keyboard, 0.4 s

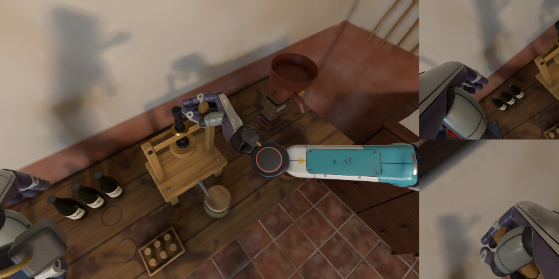R -49 352 319, -98 12 16, 14 -17 98, 5, tips 14 40 119, 21 58 122, 4 62 123, -13 63 119, -27 64 108. L -199 268 51, 0 100 0, 57 0 -82, 93, tips 15 10 122, 21 -103 119, 4 -105 123, -13 -106 119, -28 -102 98. Camera 1648, 1 84 55, 100 -1 0

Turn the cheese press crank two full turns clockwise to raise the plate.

R> a31 r1 s17 z7 thumb 1 -6 1 index 0 2 1
